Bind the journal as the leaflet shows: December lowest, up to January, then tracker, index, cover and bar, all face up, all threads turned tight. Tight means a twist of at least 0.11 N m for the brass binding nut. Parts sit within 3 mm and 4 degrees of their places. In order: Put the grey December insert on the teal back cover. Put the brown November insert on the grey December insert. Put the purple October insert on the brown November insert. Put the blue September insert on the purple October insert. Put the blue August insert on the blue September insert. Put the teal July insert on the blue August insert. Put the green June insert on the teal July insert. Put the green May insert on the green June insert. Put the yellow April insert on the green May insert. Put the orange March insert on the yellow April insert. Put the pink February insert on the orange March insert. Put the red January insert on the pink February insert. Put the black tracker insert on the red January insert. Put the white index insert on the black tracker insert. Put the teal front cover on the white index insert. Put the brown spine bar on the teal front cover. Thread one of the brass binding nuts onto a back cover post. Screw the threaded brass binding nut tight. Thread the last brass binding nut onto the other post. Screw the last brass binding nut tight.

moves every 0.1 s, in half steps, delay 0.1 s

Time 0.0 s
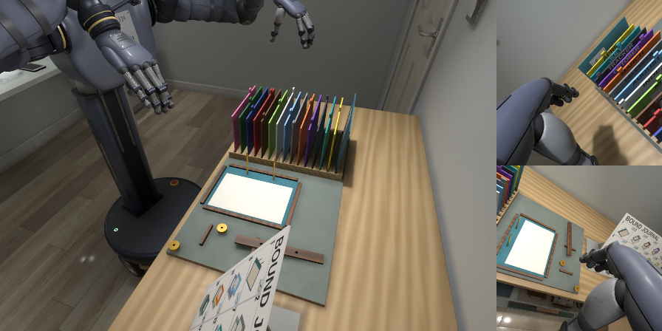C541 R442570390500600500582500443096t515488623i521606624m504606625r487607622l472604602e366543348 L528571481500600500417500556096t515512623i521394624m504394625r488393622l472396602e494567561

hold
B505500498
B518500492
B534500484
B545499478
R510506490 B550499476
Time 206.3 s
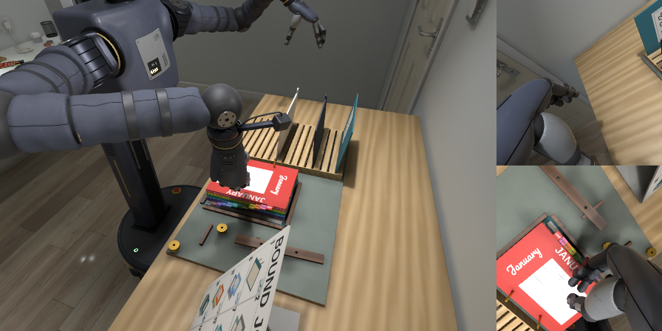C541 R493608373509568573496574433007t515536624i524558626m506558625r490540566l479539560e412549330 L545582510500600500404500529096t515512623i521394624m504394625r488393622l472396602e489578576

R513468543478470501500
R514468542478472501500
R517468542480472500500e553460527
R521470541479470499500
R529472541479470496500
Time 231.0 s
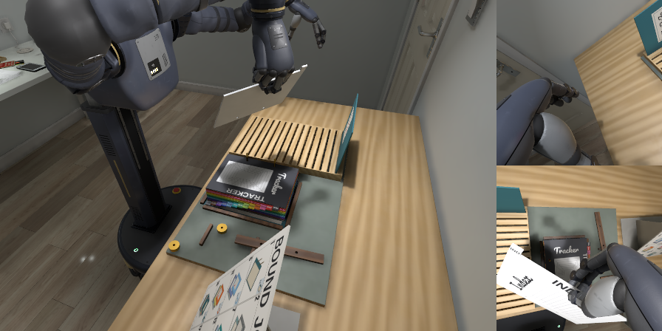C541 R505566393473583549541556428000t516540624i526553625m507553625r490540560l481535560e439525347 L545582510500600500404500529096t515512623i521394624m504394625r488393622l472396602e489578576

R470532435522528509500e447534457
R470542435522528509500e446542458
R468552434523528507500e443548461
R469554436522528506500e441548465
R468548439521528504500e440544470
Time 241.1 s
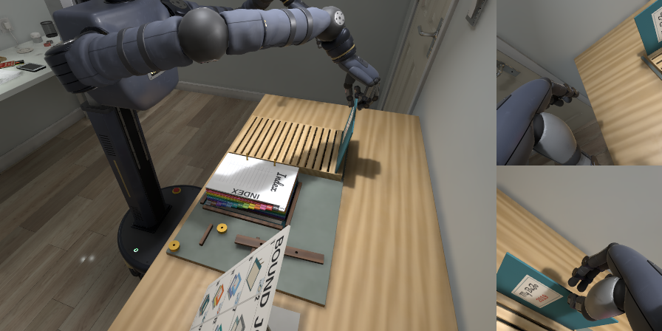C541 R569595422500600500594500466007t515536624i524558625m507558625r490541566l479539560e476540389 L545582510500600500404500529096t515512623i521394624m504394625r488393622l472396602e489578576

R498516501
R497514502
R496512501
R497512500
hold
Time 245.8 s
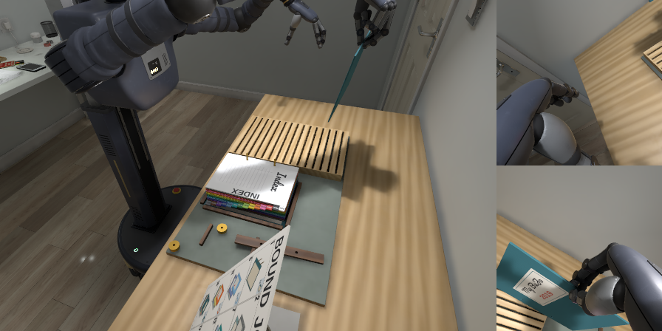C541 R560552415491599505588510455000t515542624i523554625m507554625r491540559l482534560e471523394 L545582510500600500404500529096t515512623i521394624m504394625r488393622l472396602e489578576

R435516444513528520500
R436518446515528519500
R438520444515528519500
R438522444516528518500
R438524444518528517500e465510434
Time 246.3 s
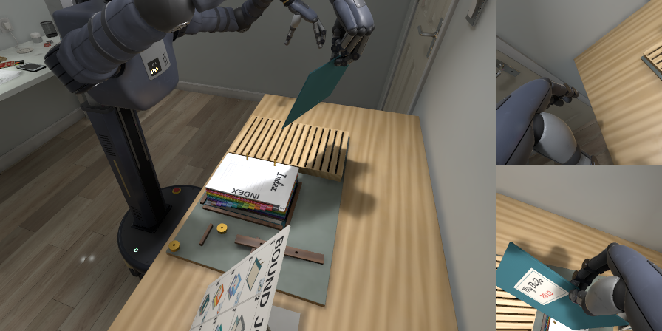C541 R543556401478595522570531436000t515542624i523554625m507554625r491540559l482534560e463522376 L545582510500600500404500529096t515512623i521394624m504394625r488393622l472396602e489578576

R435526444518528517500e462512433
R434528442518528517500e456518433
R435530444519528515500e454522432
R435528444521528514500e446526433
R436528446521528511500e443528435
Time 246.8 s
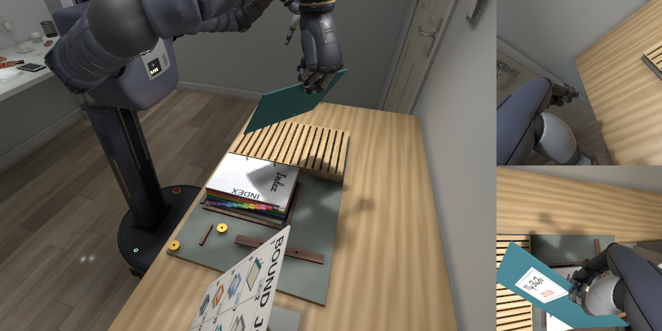C541 R525563387473586544546551427000t515542624i523554625m507554625r491540559l482534560e452527357 L545582510500600500404500529096t515512623i521394624m504394625r488393622l472396602e489578576

R435530444521528511500e438532439
R434532442523528510500e432534441
R434538442523528507500
R432542444523528507500
R433544445523528507500
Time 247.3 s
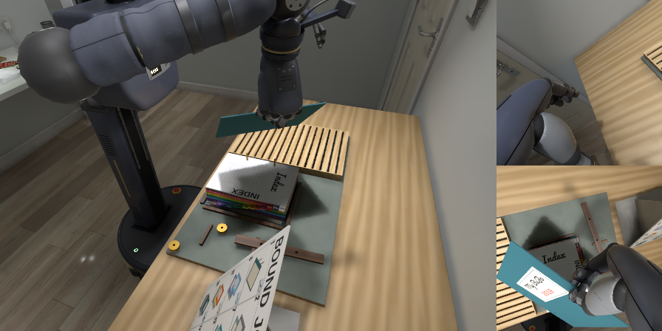C541 R510570374480574565523568430000t516542624i523554625m507554625r491540559l482534560e434536340 L545582510500600500404500529096t515512623i521394624m504394625r488393622l472396602e489578576

R434542447522526506500
R438544452522526503500
R445544457524528502500
R461544469524528502500
R478544481523528500500
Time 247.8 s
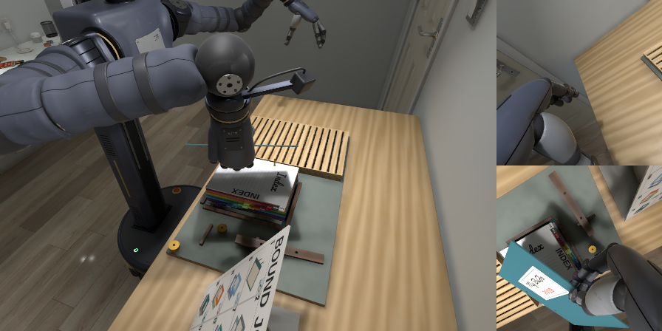C541 R491583360499555583502583445000t516542624i523554625m507553625r491540559l482534560e411548330 L545582510500600500404500529096t515512623i521394624m504394625r488393622l472396602e489578576

R490546493523528497500
R493548498523528497500
R494550499524526495500
R496554501525526493500
R497560500525520493500
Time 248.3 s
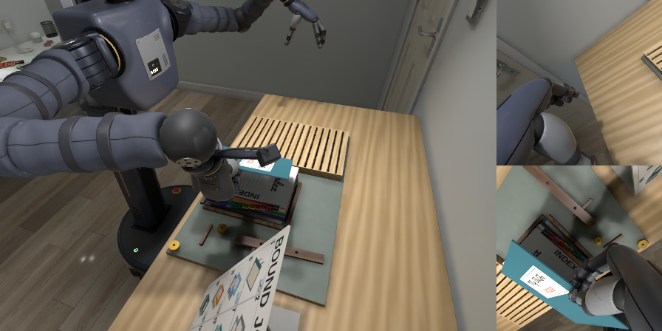C541 R489594358520538591492593463000t516542624i523554625m507553625r491540559l482534560e399556328 L545582510500600500404500529096t515512623i521394624m504394625r488393622l472396602e489578576

R499562498525512493500
R499550498522506493500
R500536500515502494500
R500518500508500497500
R498504501
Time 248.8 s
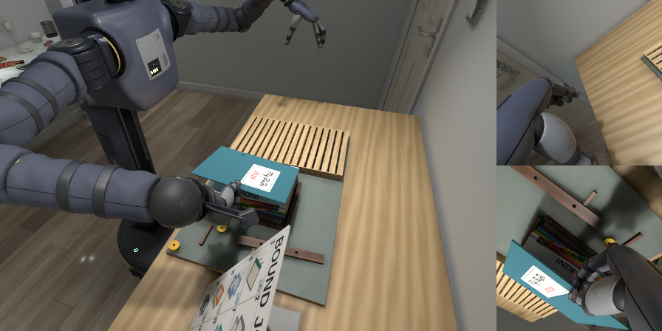C541 R489609357534515593495599486000t516542624i523554625m507553625r491540559l482534560e395561328 L545582510500600500404500529096t515512623i521394624m504394625r488393622l472396602e489578576

hold
hold
R498496501498498494500
R498494504498498487500
R501498512500498487500
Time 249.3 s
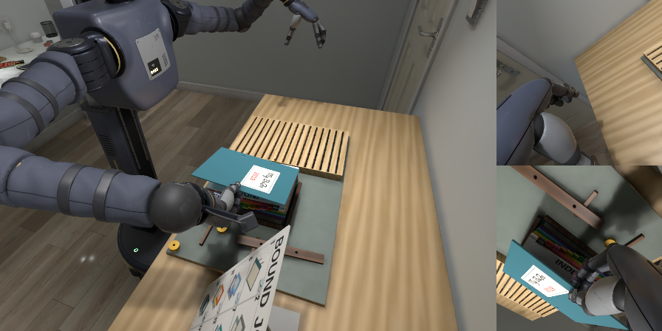C541 R489609358533514593496599487000t516542624i523554625m507553625r491540559l482534560e394561328 L545582510500600500404500529096t515512623i521394624m504394625r488393622l472396602e489578576

R505506519506498491500
R508514524508498494500
R509516526509500496500
R507518522508500497500
R506516518506500498500
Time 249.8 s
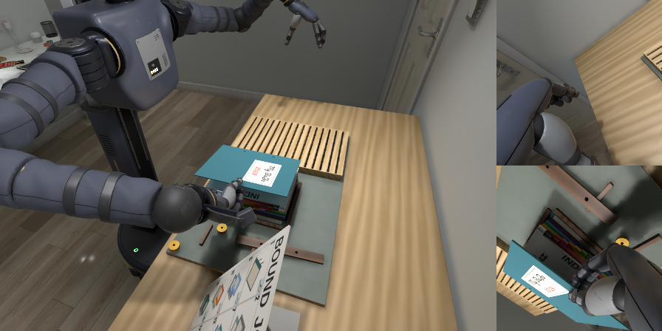C541 R490611363533507594505599491000t516542624i523554625m507553625r491540559l482534560e394563328 L545582510500600500404500529096t515512623i521394624m504394625r488393622l472396602e489578576

R503516510
R502516503502500499500
R500518500
R498518501
R500514503
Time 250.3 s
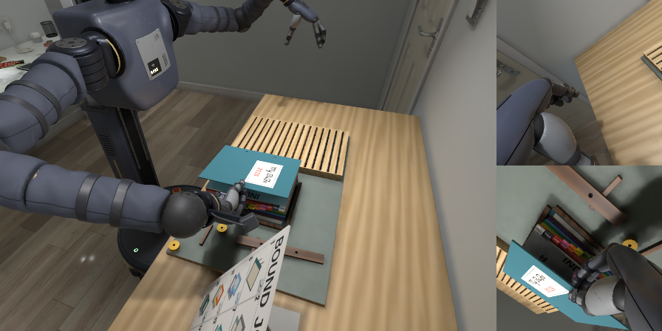C541 R491615365533504594506600493000t516542624i523554625m507553625r491540559l482534560e396564328 L545582510500600500404500529096t515512623i521394624m504394625r488393622l472396602e489578576

R501510502
hold
hold
hold
R500498503497500502500t501518493i499491497m499491496l499500500
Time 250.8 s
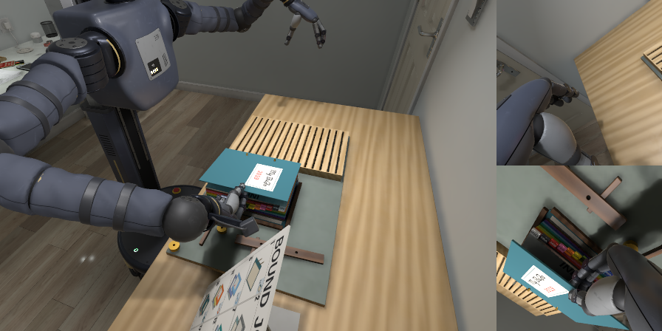C541 R491618365533504594506600493000t516542624i523554625m507553625r491540559l482534560e397565328 L545582510500600500404500529096t515512623i521394624m504394625r488393622l472396602e489578576

R501500504492502506500t500499500i500499500m500499500l500501500e502490499
R502500506483502511500t500499500i500501500m500501500l501500500
R502496506476502515500t500498500i500503500m500503500l501500500
R500496507473502518500t500498499i500504500m500504500
R501496504471502517500
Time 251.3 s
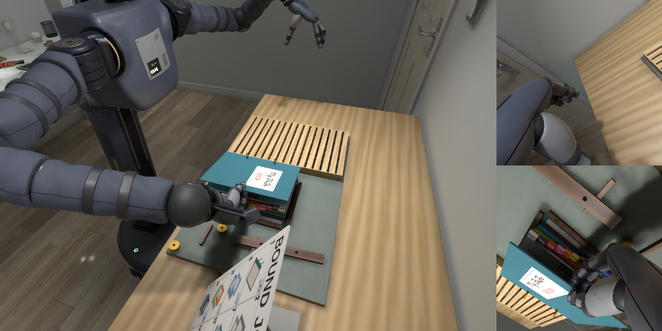C541 R491618366533517593499598482002t516539625i523556625m508555625r491541559l481534560e398562328 L545582510500600500404500529096t515512623i521394624m504394625r488393622l472396602e489578576

R501500502468502517500m500502500
R499504498466502515500m500501499
R497508492471500512500
R496508488477500510500
R494506482486500505500
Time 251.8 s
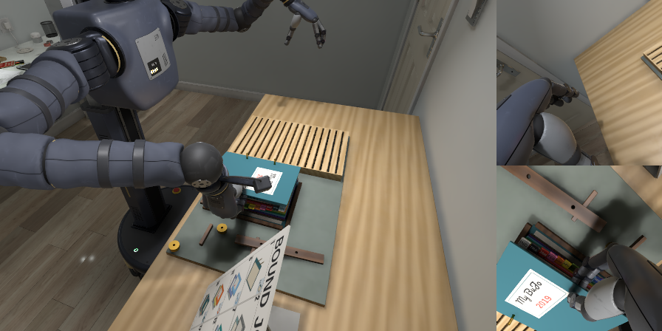C541 R491620366530547583485588456007t516537624i523559625m508559625r491540559l481534560e401559328 L545582510500600500404500529096t515512623i521394624m504394625r488393622l472396602e489578576

R491500479494500502500m499499500
R492484476492498503500
R493464480488496504500t500499500r500500502l500501500e498484501
R495440484479492506500i500498500r500500503e506474501
R496424488473490508500i500499500r499500504l499502502e511474502
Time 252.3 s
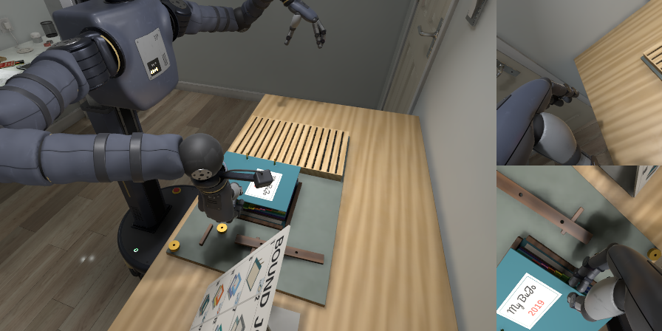C541 R489617360527557578482582446007t516537624i523559625m507558625r491540560l481535560e401557328 L545582509500600500404500529096t515512623i521394624m504394625r488393622l472396602e489578576

R498430491478490507500t499499501r499500503e514478502
R498450494484492505500i501500500l500501500e515478504
R499474496r500500502l500501500e510484503
Rm500500501r500500502l500501500e503498500
Rr500500502l500501500
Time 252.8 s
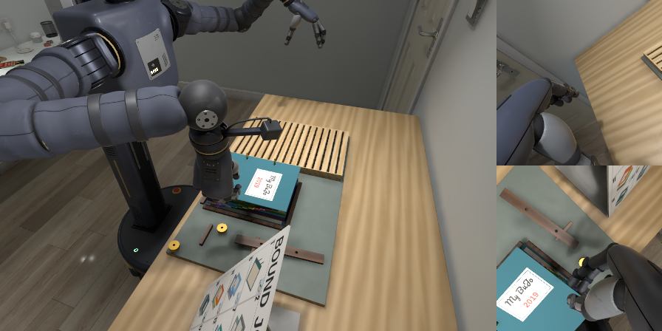C541 R488603357519571568482571431008t515535625i524558625m507558625r490540564l479536561e404552329 L545582510500600500404500529096t515512623i521394624m504394625r488393622l472396602e489578576

R500502500500500500500l500501500
Ri500501500
Rt500495501i500507502m499497497l500501499
Rt499481502i499523503m498487485
Rt500465501i497536501m499483466
Rt500461498i494538497m501489457l500501499
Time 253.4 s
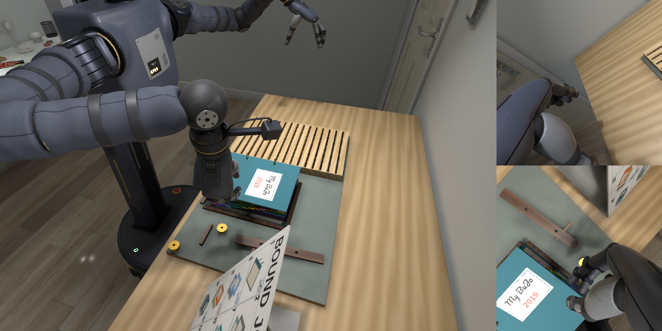C541 R488603357519571568482571431015t515529626i524567628m505553620r490540566l479538561e404552329 L545582510500600500404500529096t515512623i521394624m504394625r488393622l472396602e489578576

Rt501470496i495526495m501499466
Ri494512496
hold
hold
R500498500491500504500t500503501i499496500
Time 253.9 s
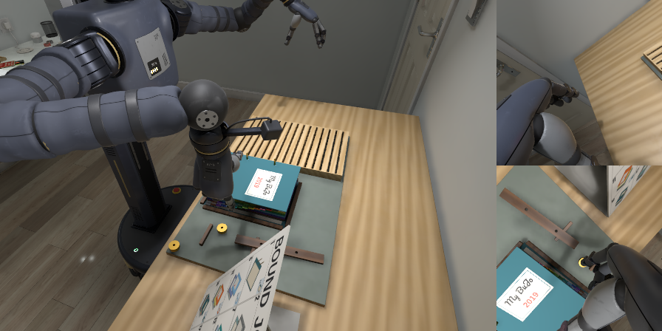C541 R488603357519571568482571432069t515488623i516602625m506543575r490540566l478539560e404552329 L545582510500600500404500529096t515512623i521394624m504394625r488393622l472396602e489578576

R504500499479500506500t500511501i500488500
R513508498463500511500i500490500
R524518492448500514500t500511500i500494498
R541526481439498516500t500509496i500492488
R555530470436498516500t500511489i501488482e609472535
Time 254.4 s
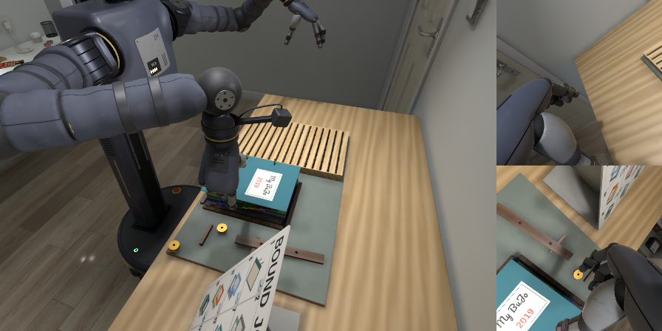C541 R491605355513587548478549416052t515500624i515590625m506544574r490540566l478539560e413549330 L545582510500600500404500529096t515512623i521394624m504394625r488393622l472396602e489578576

R567524459441500515500t501512483i501490484e611476544
R571518454450500513500t501510486i501491492e601488547
R563528457466500508500t501511492i500497499e577502539
R551544461484500505500t500504497i501495500
R534562472494500505500t500505499
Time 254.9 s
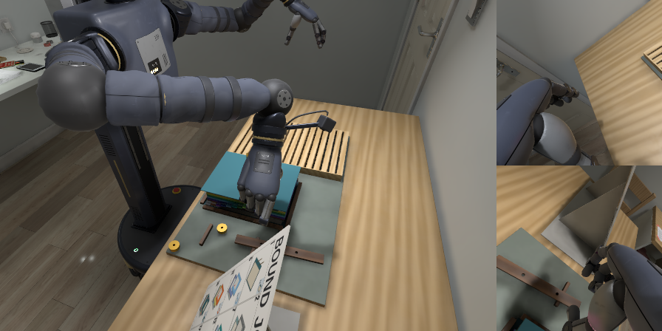C541 R507613343500600503476503403026t517517607i516574607m506544574r490540566l478539560e439545340 L545582510500600500404500529096t515512623i521394624m504394625r488393622l472396602e489578576

R518572481500498507500t499501499i500497499
R508560491503500508500t500508498i501492497m500500497r500500498l501500498
R503538498502500506500t500500501i500499500m501500500r500500501l501500500
R500518500t501505499i501494499m500500499r500500499l500500499
R500506500t500498501i499504502m500500502r500500501l500500501
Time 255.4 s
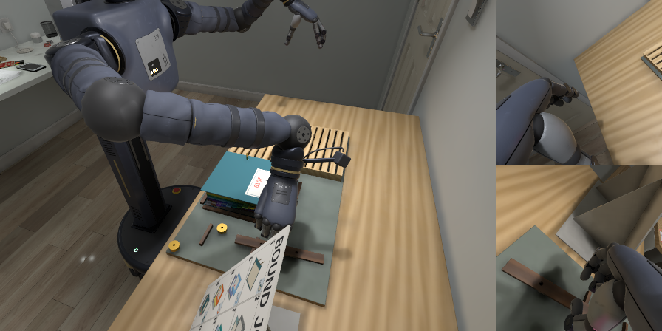C541 R512628339493600501476500403015t516525605i517567606m506543573r490540565l479539559e448552344 L545582510500600500404500529096t515512623i521394624m504394625r488393622l472396602e489578576

hold
Rm500500501
R500500500
R498508501
R498518501
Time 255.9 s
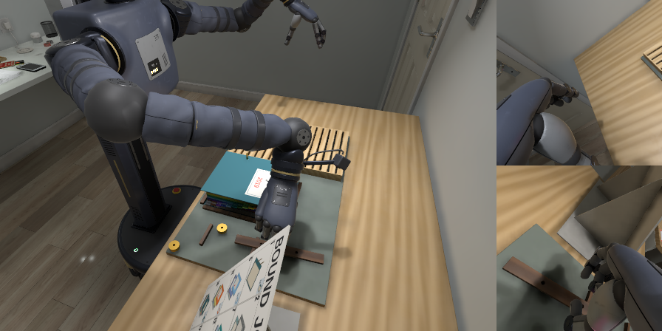C541 R512629339493600501476500403019t516523606i517571608m506543574r490540566l479539560e448553344 L545582510500600500404500529096t515512623i521394624m504394625r488393622l472396602e489578576

R498530501
R498538501
R497538502503500500500e505510504
R497532502e505508504
R497524500500500500500
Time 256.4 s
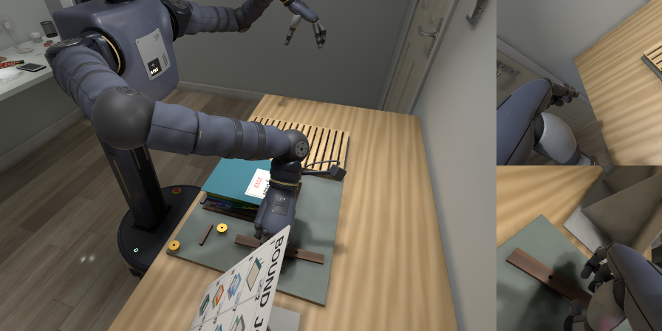C541 R512636339493600502476501403019t516523606i517571608m506543574r490540566l479539560e449556345 L545582510500600500404500529096t515512623i521394624m504394625r488393622l472396602e489578576

R497520500
R500512500
R500510500
hold
hold
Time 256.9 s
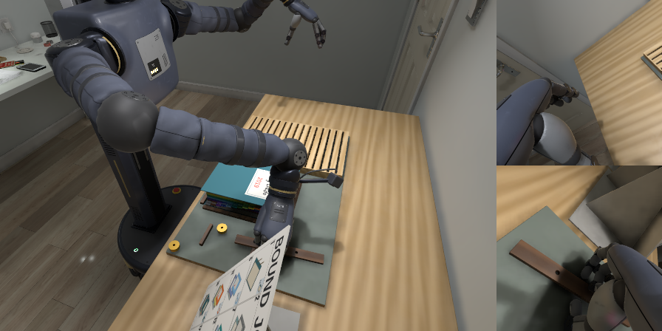C541 R511641339493600502476501403019t516523606i517571608m506543574r490540566l479539560e450559346 L545582510500600500404500529096t515512623i521394624m504394625r488393622l472396602e489578575

hold
Rt501505500i501495500
hold
Ri501495500
Ri500495500
Rt500501500i500495500
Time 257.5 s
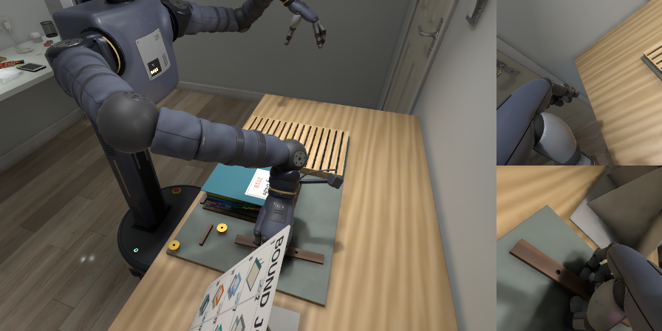C541 R511642339493600502476501403013t517527606i518567608m506543574r490540566l479539560e450559346 L545582510500600500404500529096t515512623i521394624m504394625r488393622l472396602e489578575

Rt500502500i500495500
Rt500499500i500499500
Rt500501499i500498498m500500499r500500499l500500499
Rt501504498i501496497m500500497r500500497l501500497
hold
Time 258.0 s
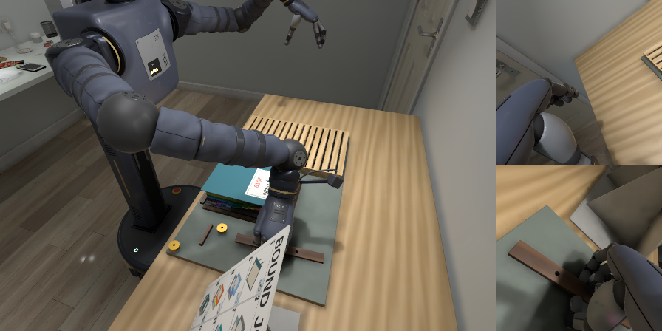C541 R511642339493600502476501403010t517528606i518562608m506543574r490540565l479539559e450559346 L545582510500600500404500529096t515512623i521394624m504394625r488393622l472396602e489578575

Ri501495499m500500497r500500497l501501497
Rt500503499m500500497r500500497l501500497
Rm500500497l500500498
Ri501494498m500500497r500500497l500500498
hold
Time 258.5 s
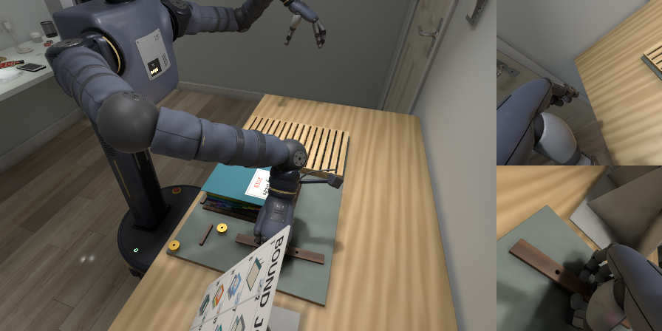C541 R511642339493600502476501403008t518530606i518562608m506543569r490540561l479539555e450559346 L545582510500600500404500529096t515512623i521394624m504394625r488393622l472396602e489578575

Rm500500497r500501497l500501498
hold
R498498501m500500497r500501498l500501498
R498496501
R499490498
R499484498m500501499r500501499l500501499
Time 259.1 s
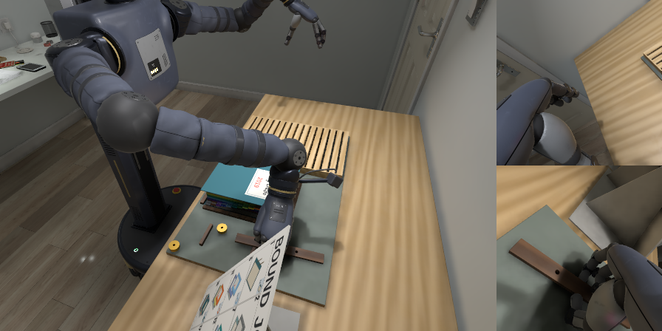C541 R511641340493600502476501403008t518530606i518562609m506544565r490541557l478541552e450559345 L545582510500600500404500529096t515512623i521394624m504394625r488393622l472396602e489578575

R500478500
R500470500
R500460500
R500450500
R500442500499500498500
